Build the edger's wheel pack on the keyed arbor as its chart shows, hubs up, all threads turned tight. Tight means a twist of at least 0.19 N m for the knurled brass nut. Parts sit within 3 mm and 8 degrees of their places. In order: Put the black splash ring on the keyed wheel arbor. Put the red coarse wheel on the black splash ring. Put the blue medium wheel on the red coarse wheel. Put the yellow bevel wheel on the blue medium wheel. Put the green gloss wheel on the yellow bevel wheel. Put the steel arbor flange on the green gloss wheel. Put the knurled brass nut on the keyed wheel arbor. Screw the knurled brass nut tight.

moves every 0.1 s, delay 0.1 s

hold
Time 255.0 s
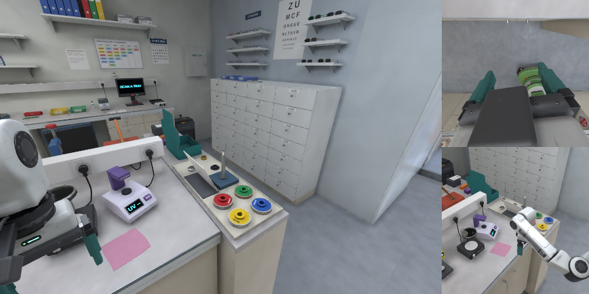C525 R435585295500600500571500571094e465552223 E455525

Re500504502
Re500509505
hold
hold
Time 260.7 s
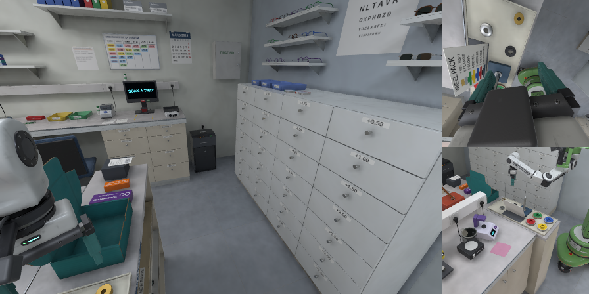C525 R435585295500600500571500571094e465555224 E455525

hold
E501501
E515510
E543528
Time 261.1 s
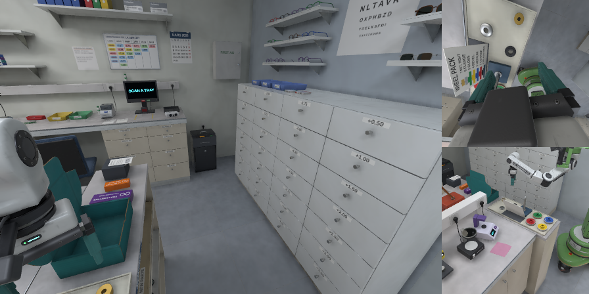C525 R435585295500600500571500570094e465554224 E455525

E577551
E607572
E626585
E631588
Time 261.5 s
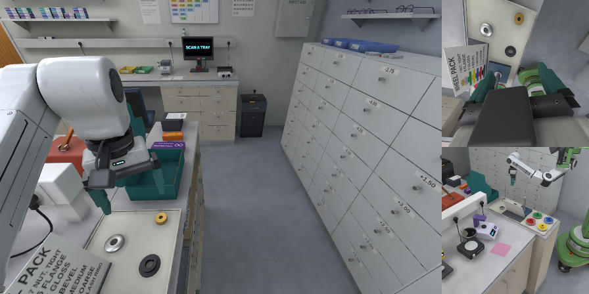C538 R462579315500600500591500542094e466549237 E475538

E620581
E596564
E561541
hold
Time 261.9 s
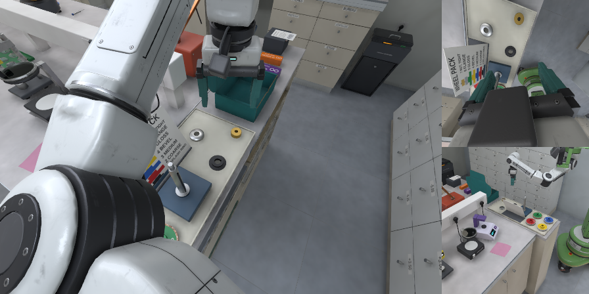C558 R508572326500600500600500494094e475542256 E504557

hold
hold
hold
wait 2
R499508499500495500460e497499497
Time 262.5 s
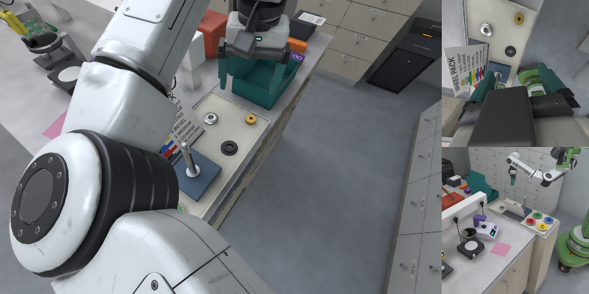C560 R515571326500600500599500487094e476541259 E508560

R497518499500489500460e494500493
R495528498500483500460e492499491
R494537497500479500460e491500489
R492544497500475500500e492508488
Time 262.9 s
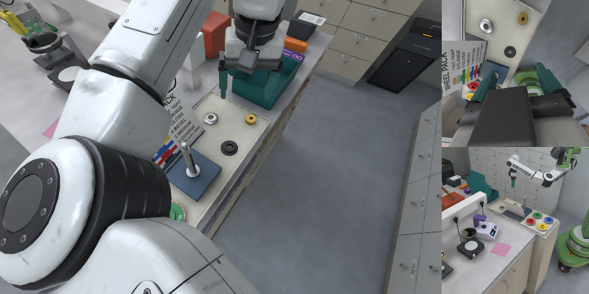C560 R514578326500600500600500501083e474541256 E508560

R491548497500472500500e495519488
R490549496500471500500e497528487
R490549496500472500500e500530489
R490544496500474500500e500527488
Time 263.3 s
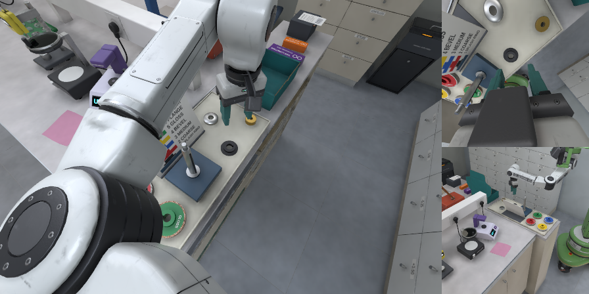C560 R510599324500600500592500540052e472548251 E508560

R491538496500477500500e501523490
R493528497501483500500
R496520498500489500500
R498510499500494500500
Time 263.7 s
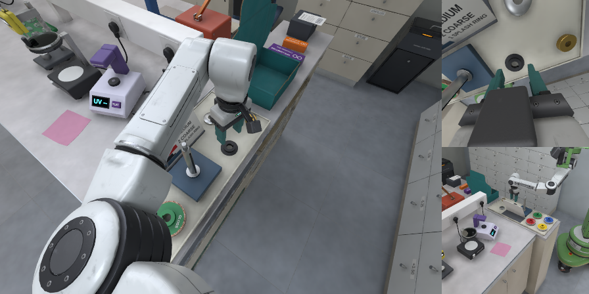C560 R506615323500600500573500568052e473558247 E508560

hold
hold
hold
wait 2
R500499500
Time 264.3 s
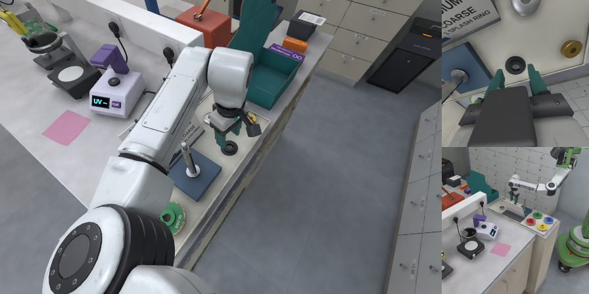C560 R506618322500600500570500572052e473560247 E508560

hold
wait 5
R500512499
R499523499
R499526499
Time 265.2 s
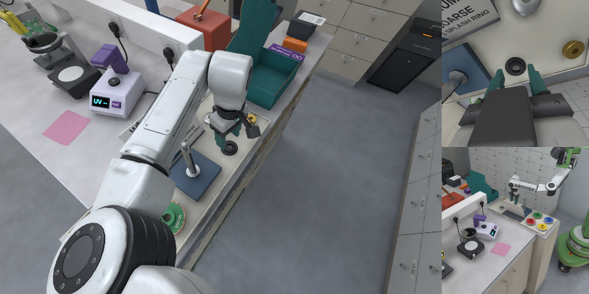C560 R506621322500600500570500572052e473561246 E508560

R500520500
R500511500
hold
hold
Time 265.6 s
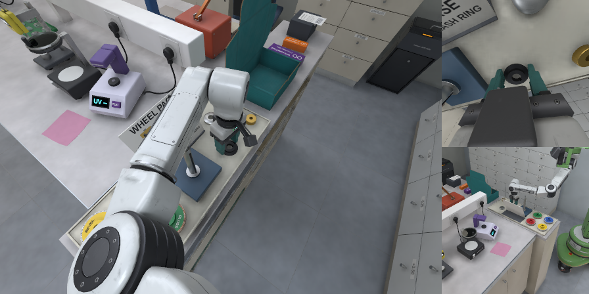C560 R505628322500600500570500572052e475565246 E508560

R500499500500500500475
hold
hold
hold
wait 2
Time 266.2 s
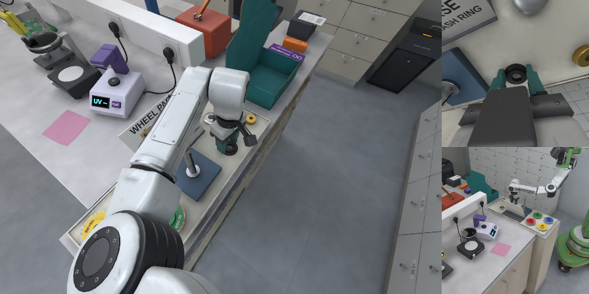C560 R505628322500600500570500572041e475565246 E508560

hold
hold
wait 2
R500488499e496491500
R499475499500501500500
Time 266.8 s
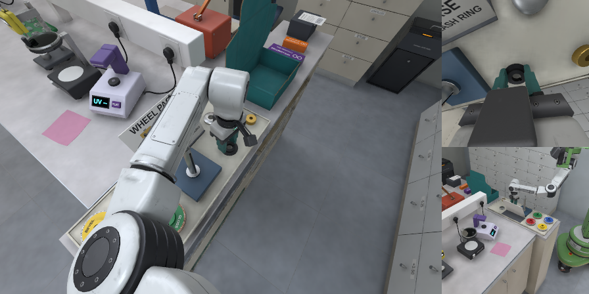C560 R505628322500600500570500572037e475565246 E508560

R496464496500505500500
R492458492500510500500
R485454487500516500500
R481454483500521500500e481472485
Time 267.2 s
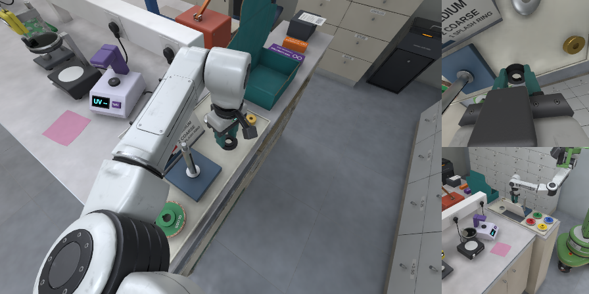C560 R504614321500600500575500566037e471558244 E508560

R478453481500525500500e481469483
R478452480499526500500e483470482
R479454481499524500500e486473483
R482460483500521500500
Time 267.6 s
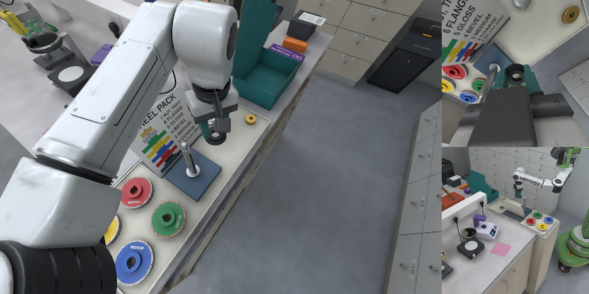C560 R495594313500600500593500537037e463546237 E508560

R486469487500516500500e493489488
R491479491500511500500
R495490495
hold
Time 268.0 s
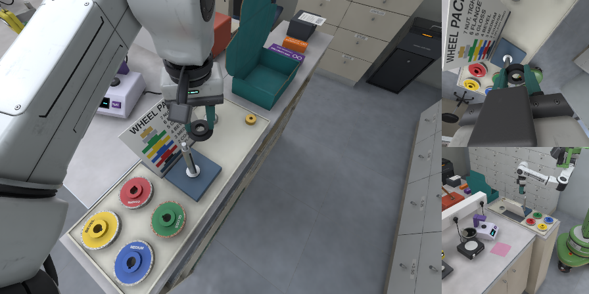C560 R489580307500600501599500513037e460540231 E508560

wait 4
R501500500
hold
R500500500500501500500
R500500500
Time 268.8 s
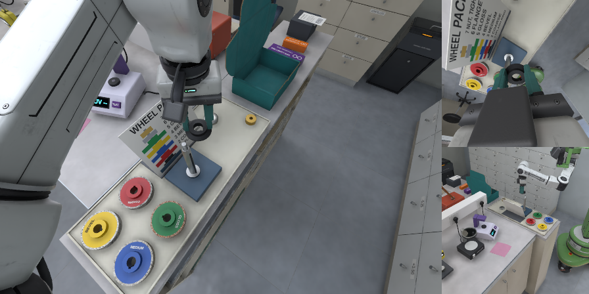C560 R488580307500600500599500512037e460540231 E508560

hold
hold
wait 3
R491501493500499500504
R483504486
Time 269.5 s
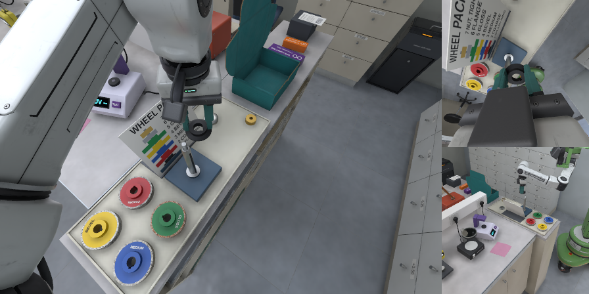C560 R488580307500600500599500511037e460540231 E508560

R481508484499499500500e492498478
R485512487e493494481
R491516493e496498488
R496518497e499506494
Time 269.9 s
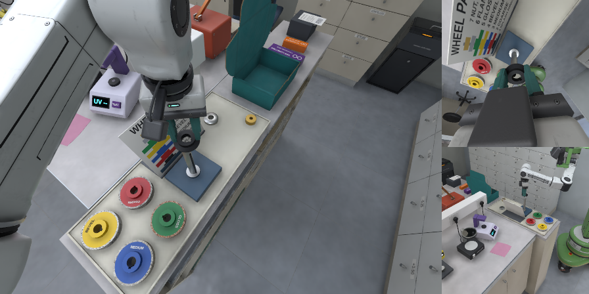C560 R482583301500600500599500512037e457539224 E508560

R500518500e500509496
R500516500501500500500
R500513500504500500500
R500512500507499501500
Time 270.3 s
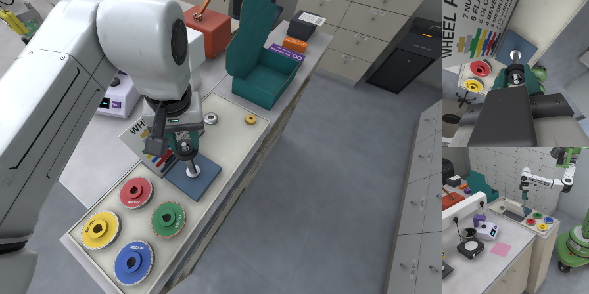C560 R481591300500600500599500512037e457542222 E508560

R500512500512499502500
R500514500516500502500
R500514500519501502500e502531465
R500514500519500502500
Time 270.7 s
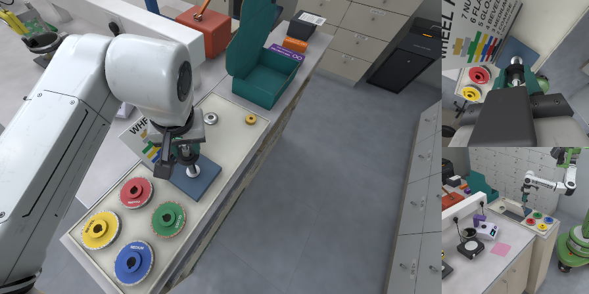C560 R480597300497599516599500513037e456549213 E508560

R500514500519500502500
R500515499518500502500
R500517499518500502500
R500517499517500502500
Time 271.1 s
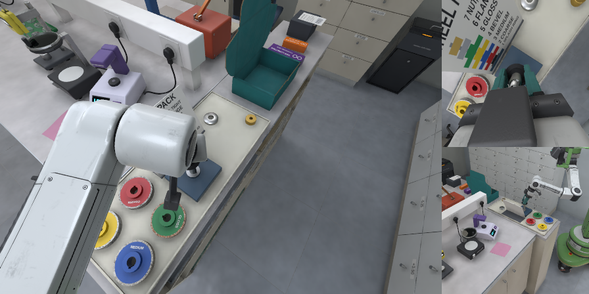C560 R480603300494590543599500513037e459563197 E508560

R501517499514500502500
R501517499511500501500
R501520499
R500523499499500500500
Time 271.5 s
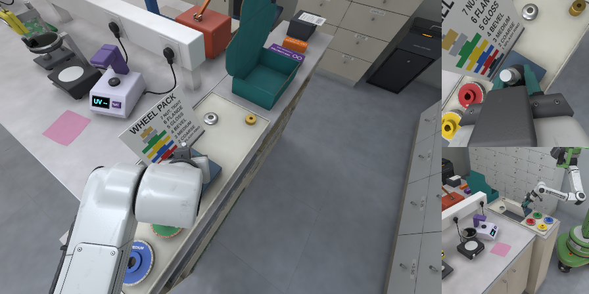C560 R481610300492578562599500513037e467576184 E508560

R500521500e501503503
R500516500498500500500
R500508500
R500503500499500500515
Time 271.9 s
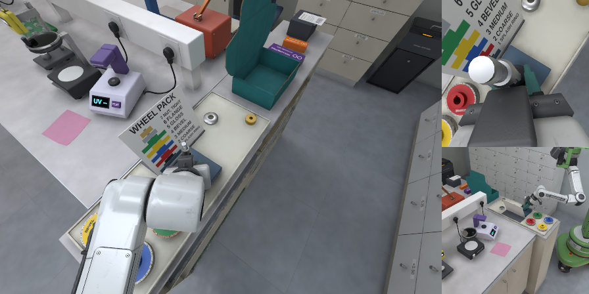C560 R481618300492578562599500513037e469579183 E508560

hold
hold
hold
hold
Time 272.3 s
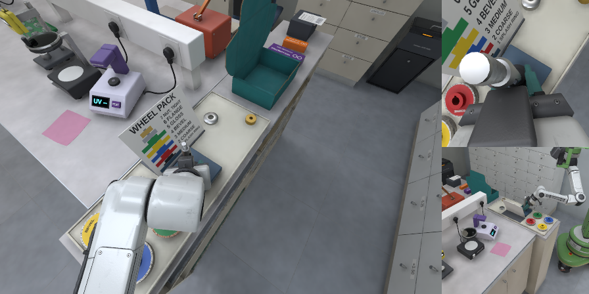C560 R480618300492578561599500513044e469579183 E508560

hold
hold
hold
R502492492
R503483483
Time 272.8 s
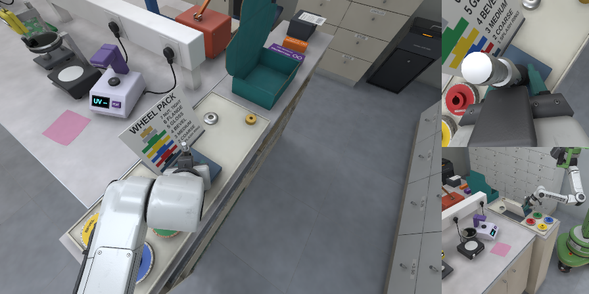C560 R481618300492579561599500513052e469579183 E508560

R501475475499498500503
R499476473496496500503
R493484475492492498503
R487494477488486497500
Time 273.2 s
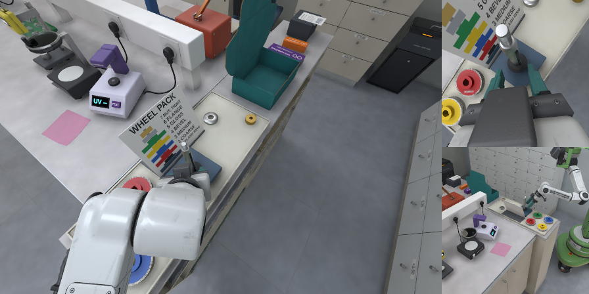C560 R481609290490581558599500517055e468575176 E508560

R479500477484480495500
R473503477481475493500
R465505483481470491500e488484524
R460506491483467489500e489486529
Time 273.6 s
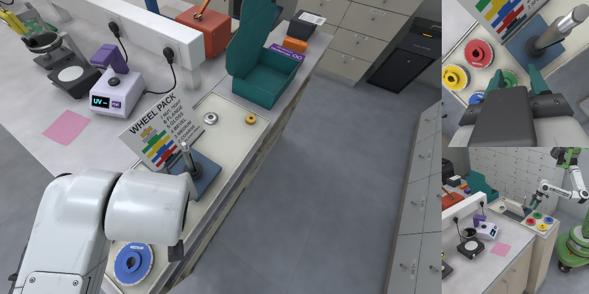C560 R471609280483593532588499547055e464570180 E508560

R455506501486465489500
R454506509489464489500
R456506512492466490500
R461506510494470491500
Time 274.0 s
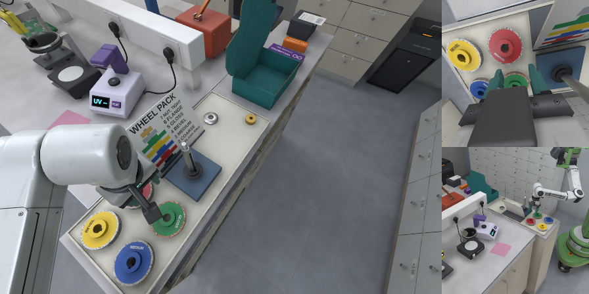C560 R452612281491599506553500585055e460566193 E508560

R469504508496477493500
R479503506498484495500
R489502503500491498500e499496506
hold
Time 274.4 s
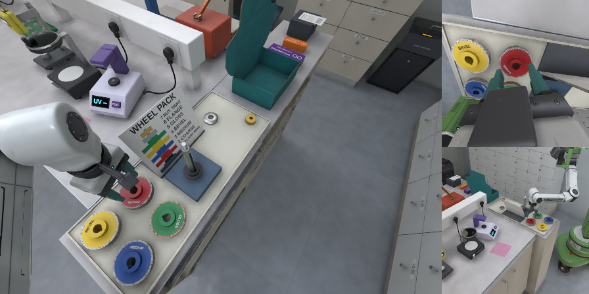C560 R440614284500600499525501597055e460564204 E508560

hold
hold
hold
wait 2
R499512500
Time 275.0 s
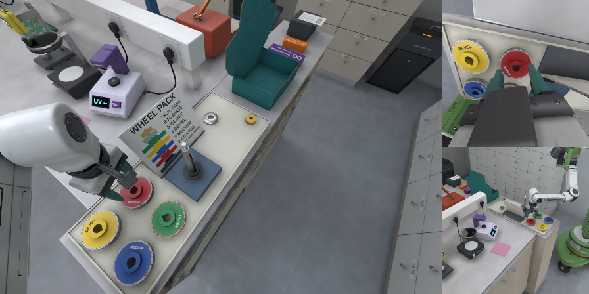C560 R440614284500600500523500597055e460564204 E508560

R499523500
R500525500
R500519500
R500510500
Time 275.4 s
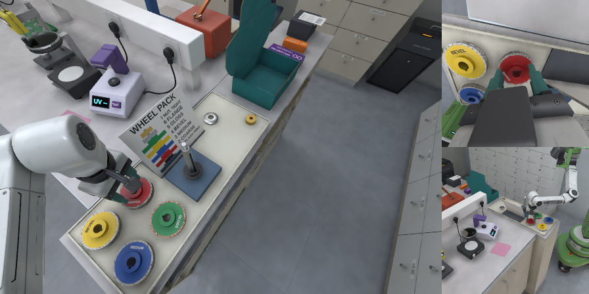C560 R440622284500600500524500597055e461567204 E508560

hold
R500500500
R500500500500500500474
hold
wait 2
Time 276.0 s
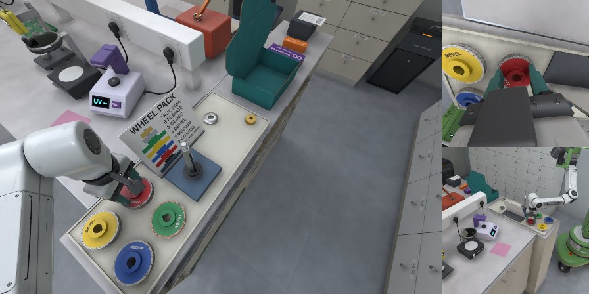C560 R440624284500600500524500597055e462569204 E508560

hold
hold
hold
hold
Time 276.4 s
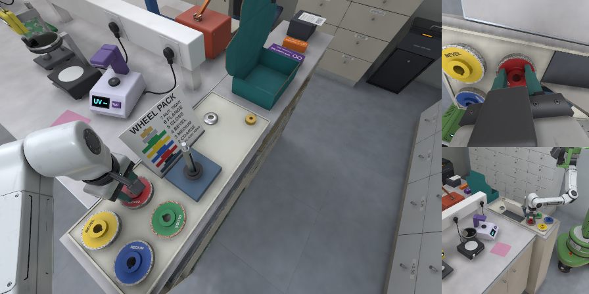C560 R440624284500600500524500597040e462569204 E508560

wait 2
R500488499
R501477499500501500500
R504468497500506500500e493485496
R509467494500512499500e493485493
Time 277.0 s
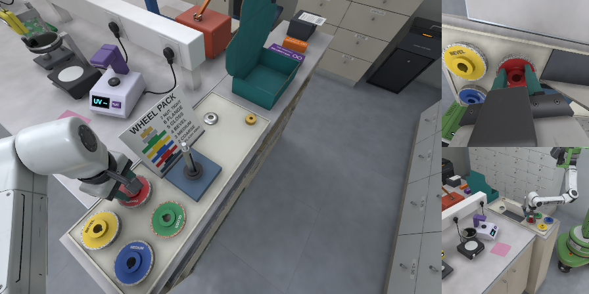C560 R440620284500600500524500597039e461567204 E508560

R515471490500520499500e494487488
R521477487500527500500e495490485
R526478485500534500500e494485482
R530476485500539500500e492477482
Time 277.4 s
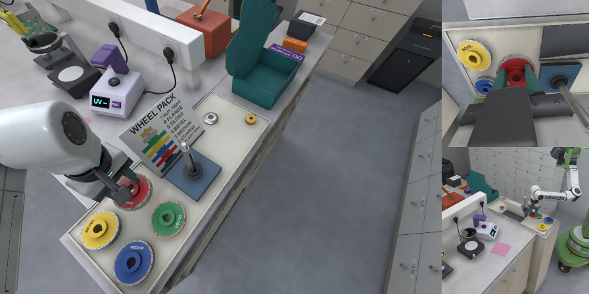C560 R446608280500600500550500587039e459562199 E508560

R533475488500542500500e492474488
R535475494499543499500e491467495
R535475501499543499500e492468503
R535474506500543499500e495476512
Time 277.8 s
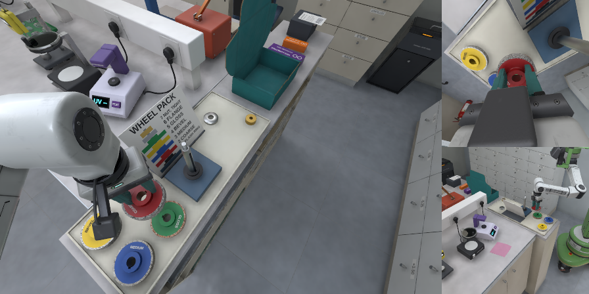C560 R459598275500600500590500543039e455551194 E508560

R536475509500543500500e497483518
R536474511500543500500e497482520
R535474511500543500500e497472521
R534475511500542500500e498468522
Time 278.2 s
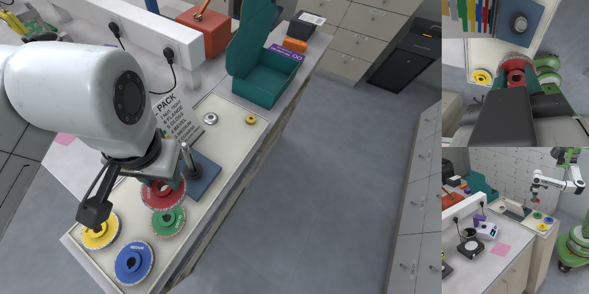C560 R475588279500600500598500481039e453542200 E508560

R531477509500538500500e500475521
R528480507500534499500e502485520
R521484505500526499500e502493516
R514489504500517500500e502502513
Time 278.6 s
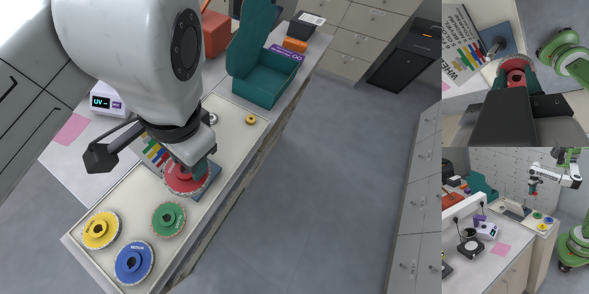C560 R488579283500600500572500430039e453532209 E508560

R507494502500509500500
hold
hold
hold
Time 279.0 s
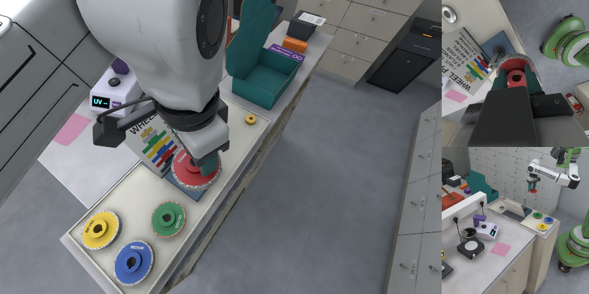C560 R492576284500600500559500419039e454532212 E508560

hold
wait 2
R495499509500500501504e502507509
R489500519e503511514
R486502526e504509518
